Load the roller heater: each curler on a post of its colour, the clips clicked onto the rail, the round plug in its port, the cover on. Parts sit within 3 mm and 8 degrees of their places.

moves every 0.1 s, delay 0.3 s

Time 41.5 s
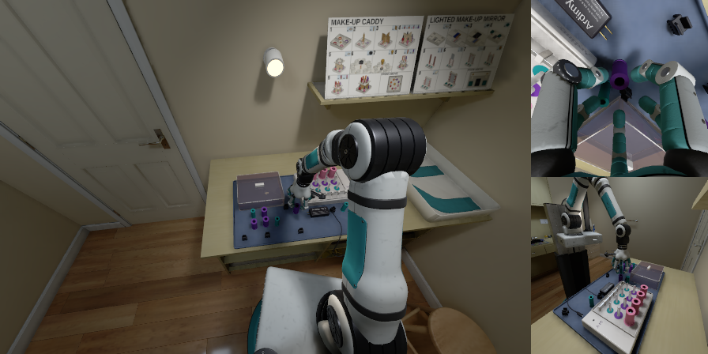C550 R544692373501600500400501497054t500465646i534489647m521529646r479528646l467489646e549552307

R501518500500500501500t500504500i495502500m498497500l504502500
R501512499t500504500i495502500m498497500r502497500l504502500
R501507499t500504500i495501500m498497500r502497500l504502500
R500503499t500504500i495501500m497497500r502497500l505501500
Rt500504500i495501500m497497500r502497500l505501500
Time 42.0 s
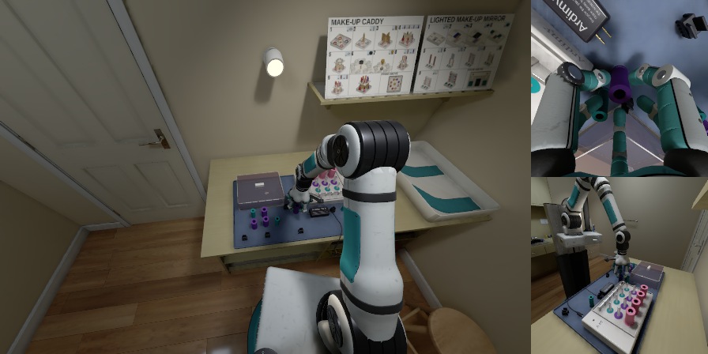C550 R544701373500600500400500497047t500469646i529491647m519526646r482525646l470490646e548556312

R501500499t500504500i495502500m497496500r502497500l505501500
R501500499t500504500i495502500m498496500r502497500l505502500
R501499499t500504500i495502500m498496500r502497500l505502500
R501496499t500504500i495502500m498496500r502497500l505502500
R501490499500501500500t500504500i499500499m497496500r502497500l505502499
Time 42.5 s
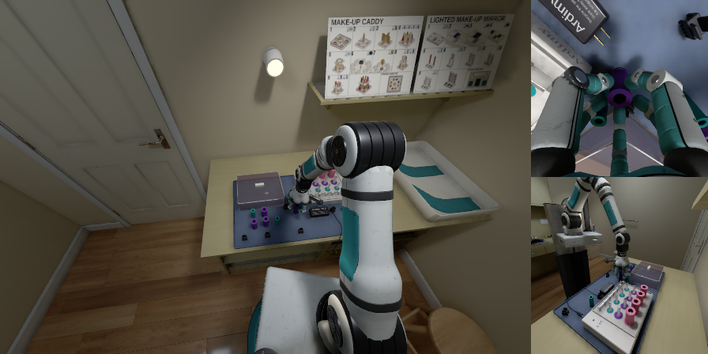C550 R544703374500600500400500497036t500475646i523492647m515522646r484522646l476492647e548557314

R502483500t500504500m499500500r503496500l501500499
R505473502500501500500r499500500
R509466505500502500500t500504498i490503496m495493496r504494497l509503496
R517463511500503500500t500508495i484505492m491487492r508489492l516505492
R525464516500503500500t500512493i480507490m488483489r512484489l521507489
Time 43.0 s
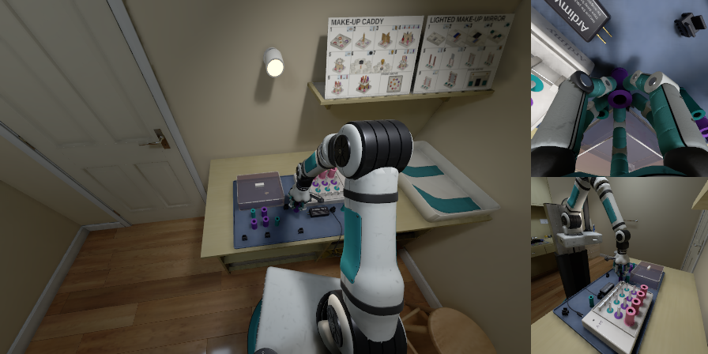C550 R544698374500600500400500498028t500480647i520493647m514519647r486519647l479494647e549555312

R532471521500503500500r511485490l519506489
R535478524500504500500
R538485526500504500500
R539490527500504500500
R540495527500504500500r509485491
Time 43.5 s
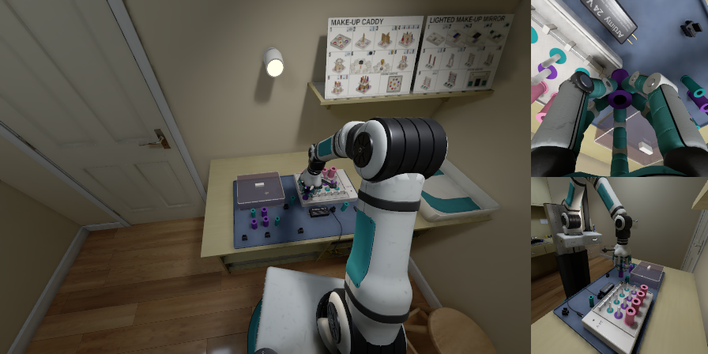C550 R556680383500600500400500504025t500482646i518494647m513517646r488518646l481494646e554550305

R540497527500504499500
R540498527501504499500
R540499527501504500500
R541499527500503500500
R540499526500503500500
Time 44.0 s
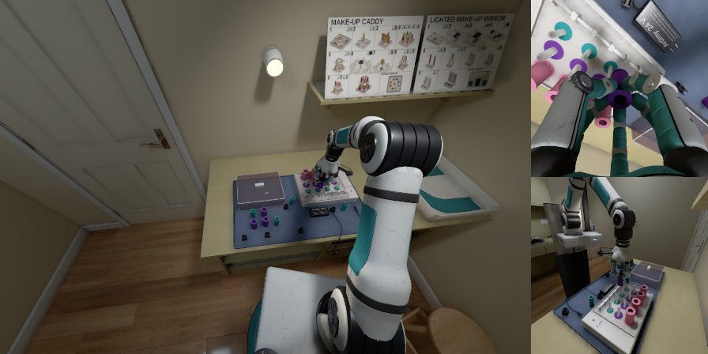C550 R578676398500600499401500512025t500482646i518494647m513517646r487518646l481494646e562557313

R535500523501503499500
R529499519501502499500
R521499513
R513499508
R506499504
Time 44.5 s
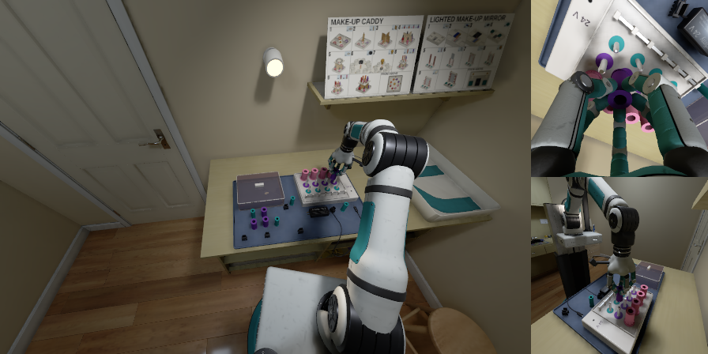C550 R598677412500600499402500518025t500482646i518494647m513517646r487518646l481494646e572570322

hold
Ri482508489l518506490
hold
hold
hold
R501502499
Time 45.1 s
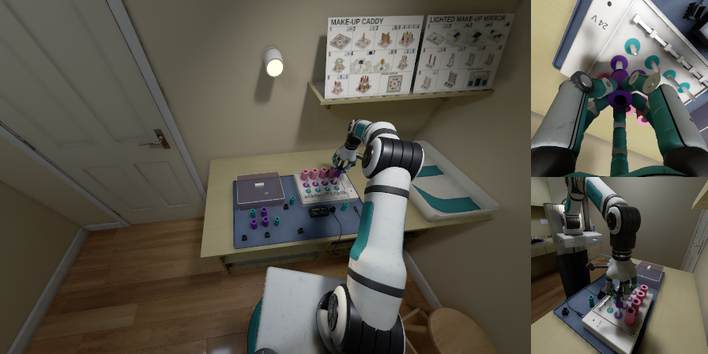C550 R603676416500600500402500518025t500482646i518494647m513517646r487518646l481494646e575576325

R502505499500500499500
R502509499
R500512499
R500517499
R500521499
R501520499
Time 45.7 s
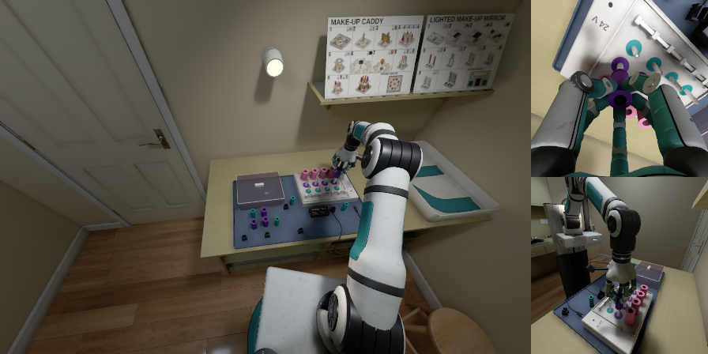C550 R603679416501600500402501518025t500482646i518494647m513517646r487518646l481494646e575577326

R501516499
R500510498
R500506498
hold
hold
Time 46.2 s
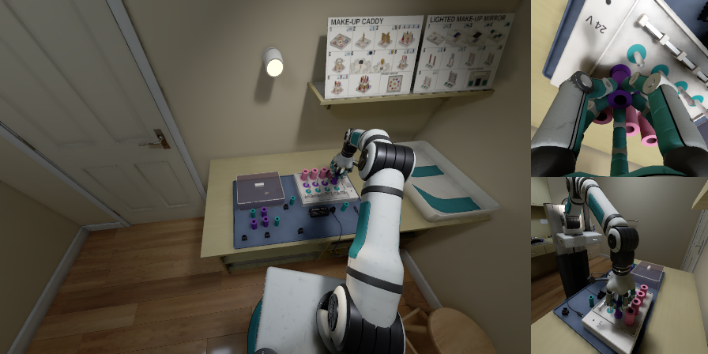C550 R603689416501600499402501518025t500482646i518494647m513517646r487518646l481494646e576582329

hold
hold
R500499499t500509495i487506493m491489493r507489494l514504493
R500500499t500503498i495502498m497496498r503496498l505502498
Rt500499500i501500500m501500500r500501500l499500500
Rm501500500
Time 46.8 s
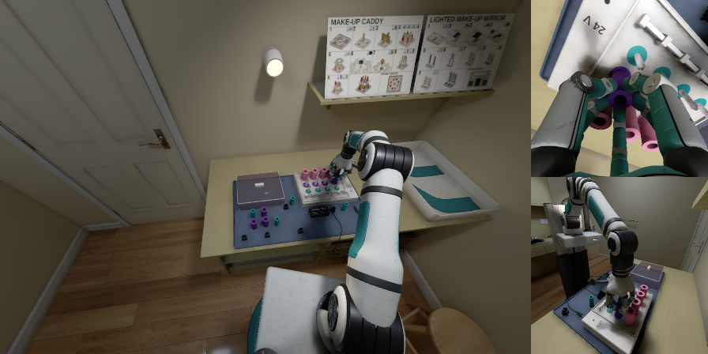C550 R603691416501600500402501518025t500482646i518494647m513517646r487518646l481494646e576582329

Rt500499500m500501500r499500500
R501497499i501500500m500501500r499500500l500500499
R501492499t500497499i503499499m501502499r498502499l498499499
R499487498t500493500i508497499m504506499r496506499l493497499
R492482494t500489501i511497500m506508500r494509500l489496500
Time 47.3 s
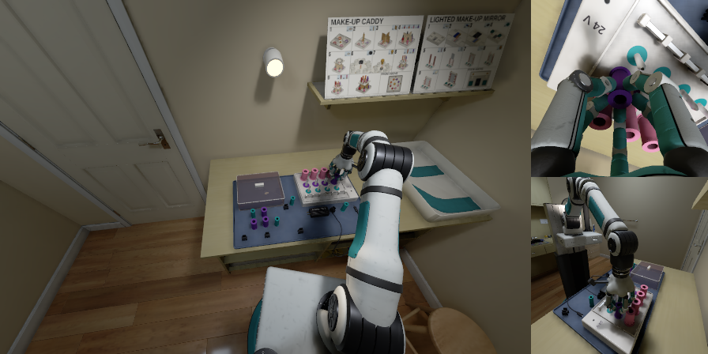C550 R603691416501600500402501518029t500480646i520493647m514519647r486520646l479494647e576582329

R482479489500501500500t500488501i512496501m507509501r493510501l488496501
R469483482m504506501r495506501l492497501
R458491476500501500500i504499500m502503500l496499500
R453497473t500498500r500499500
R452499472500501501500r501499500
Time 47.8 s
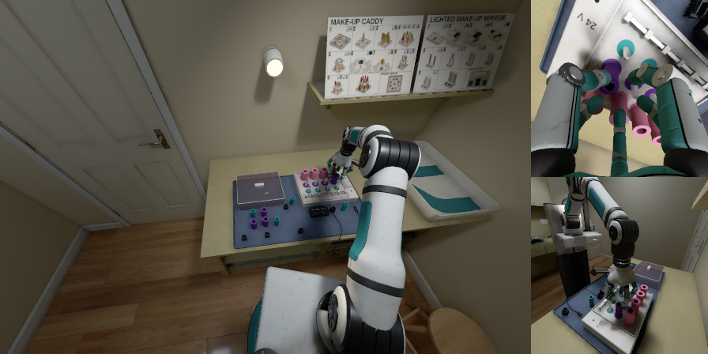C550 R598683413501600500402501519051t500468647i531490647m520527647r480528646l469490647e573576326

R453499472
R453499472499501500500
R453499473499502500500
R453499473500502501500
R453499472
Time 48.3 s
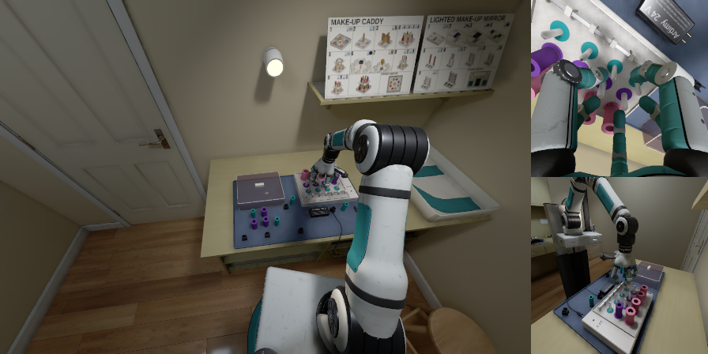C550 R572682399501600500402501520055t500465647i533489647m521529646r479529646l466489646e562561317

R454499472500501501500
R454499473500502501500
R453499473
R453499472499501501500
R454499472499502501500
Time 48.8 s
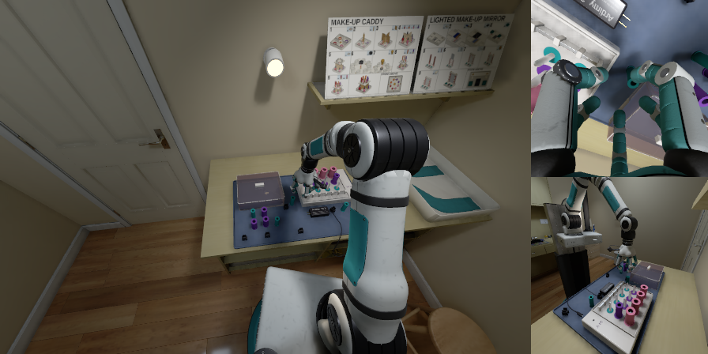C550 R546682384501600500403501524055t500465647i533489647m521529646r479529646l466489646e551552308

R454499472
R454499472500501501500
R453499473
R453499473500501500500
R454502473
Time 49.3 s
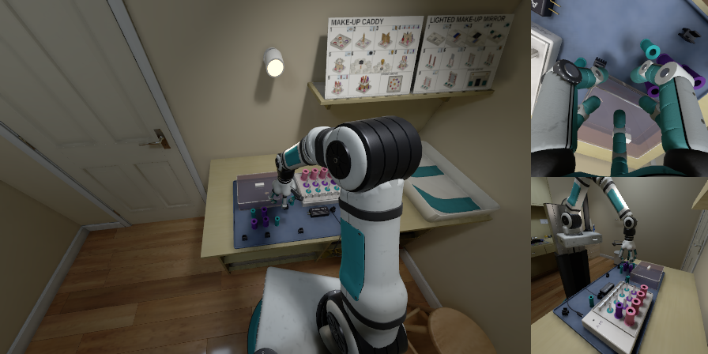C550 R520682369501600500404501526055t500465647i533489647m521529646r479529646l466489646e541548300

R456506473500501501500
R463512478
R473517483500501501500
R485518490
R494514496
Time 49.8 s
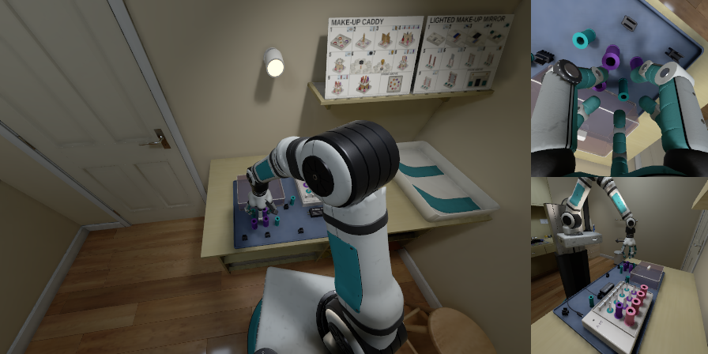C550 R494684355501600501404501528055t500465647i533489647m521529646r479529646l466489646e530547295

R499507499
hold
hold
hold
R501509499t500502500i498500500m499499500r501499500l501500500
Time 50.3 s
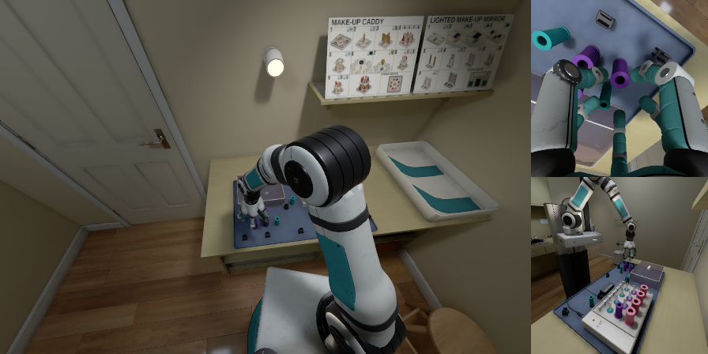C550 R488692351500600500404500529055t500465647i533489647m521529646r479529646l466489646e524550297

R501518498t500505500i495501500m497496500r503496500l504501500
R501521499t500505500
R501518499t500505500i495502500m497496500r503496500l504501500
R501512499t500505500i495502500m497496500r503496500l504501500
R501507498t500505500i495502500m497496500r503496500l504501500
R501504498t500505500i495502500m497496500r503496500l504501500
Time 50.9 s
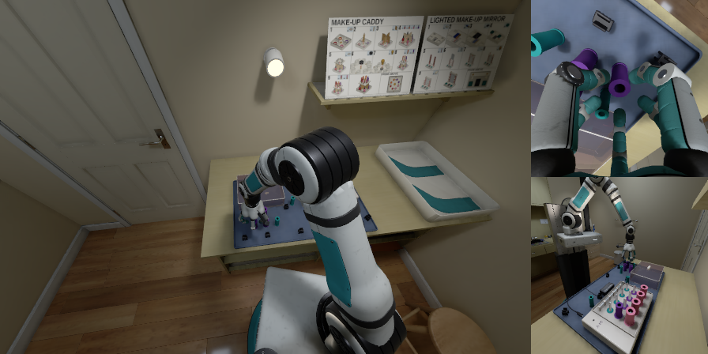C550 R488698351500600500404500529048t500468647i530490647m519526647r481526646l469490646e522554301

Rt500505500i494502500m497496500r503496500l504502500
R501500499t500505500i494502500m497496500r503496500l504502500
Rt500505500i494502500m497496500r503496500l504502500
Rt500505500i494502499m497496500r503496500l505501500
R500496499t500501500i499500499m497496500r500499500l505501500
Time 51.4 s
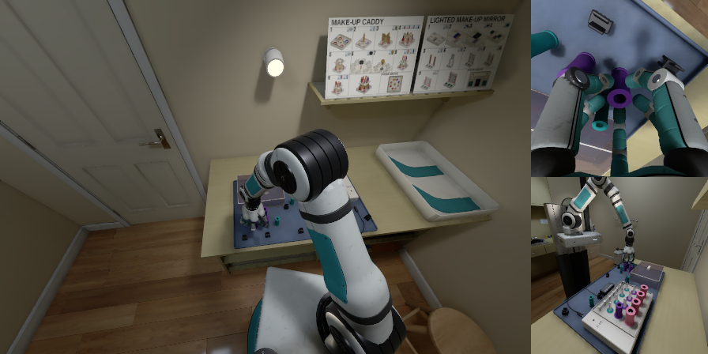C550 R488703351500600500404500529034t500476647i523493647m515521647r485521647l474491646e520556303

R500489499i499500499m500499499l505501500
R501482499499500500500t500503499i496501499m499498499r502497499l502500500
R503472500t500508496i489503495m495493495r507492495l507503495
R505463502t500513494i483505491m490487492r511486492l514505492
R514460508t500515492i480506488m488483489r513483489l518506489
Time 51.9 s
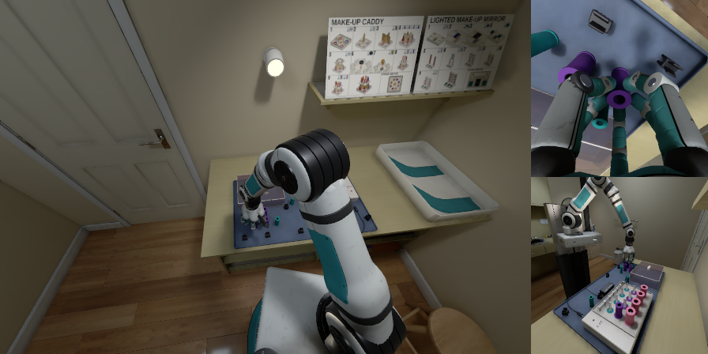C550 R488702351500600500404500529028t500479647i520494647m513518648r486519648l479493647e521555302

R525463514t500514493m489484490l517505491
R534471520500499500500i481506489
R539480523
R542488525
R543493526
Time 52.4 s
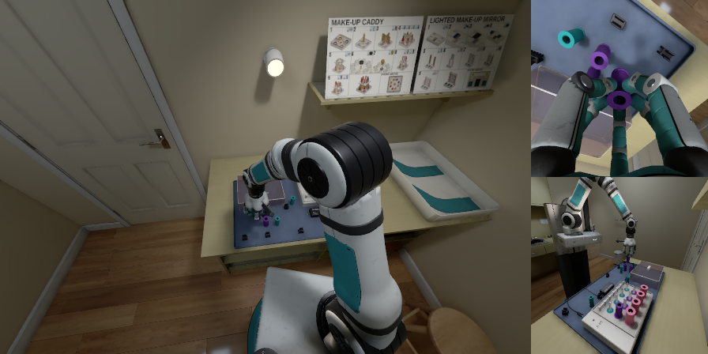C550 R494683355500600500404500529024t500481647i518494647m512516646r487517647l480493646e530547294

R544496526
R544497526501499500500
R544498525
R544499525500499499500
R544499526
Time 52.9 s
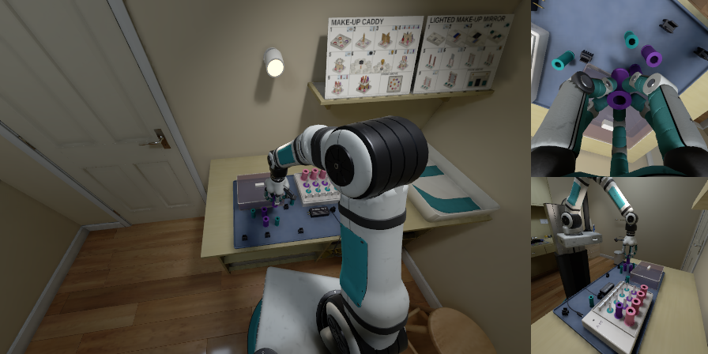C550 R517677369500600499404500528024t500481647i518494647m512516646r487517647l480493646e540546297

R543499526
R544499525501499500500
R544499525
R544499525
R543499526
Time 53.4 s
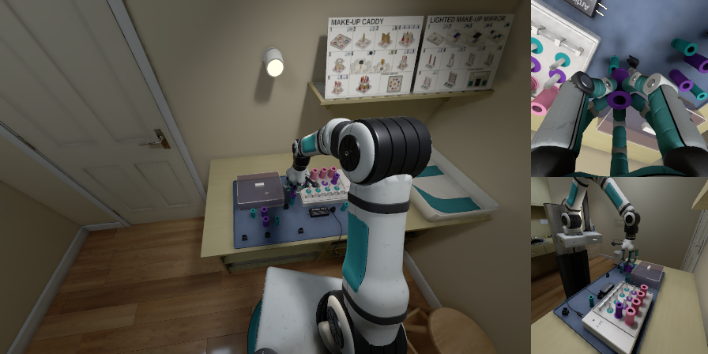C550 R540676384500600499404500527024t500481647i518494647m512516646r487517647l480493646e548550305

R543499526
R544499525500499499500
R544499525
R543499525
R538499522501500500500
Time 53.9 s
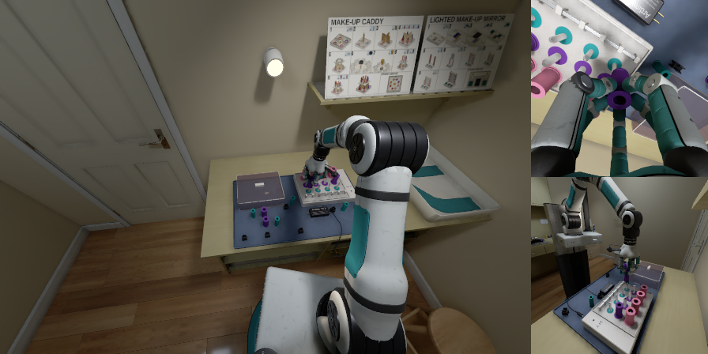C550 R564676399500600499403500526024t500481647i518494647m512516646r487517647l480493646e558558314

R532499518
R523499513
R515499508
R507499503
Rm490485491r513485490l516506491
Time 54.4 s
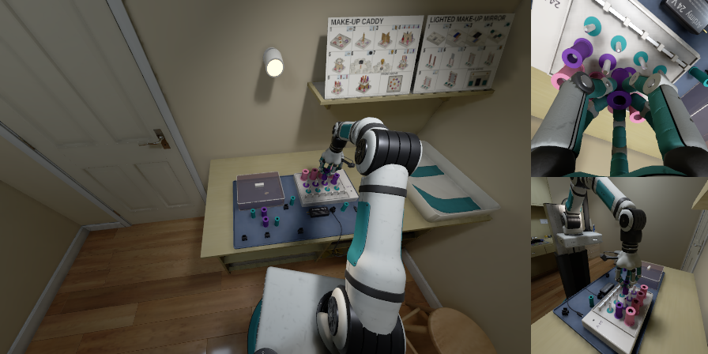C550 R585676412500600499403500525024t500481647i518494647m512516646r487517647l480493646e567568322

hold
hold
hold
R501503498502500500500
R501507498503500500500
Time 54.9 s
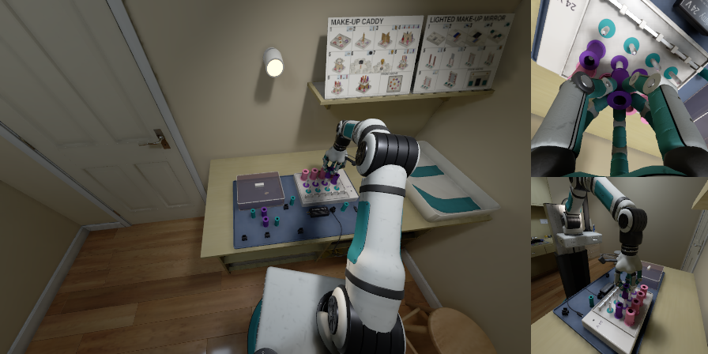C550 R589677414500600500403500525024t500481646i518495647m512517646r488517647l480494646e569571324

R501509498502500501500
R501511498
R501517498
R500521499
R500521499
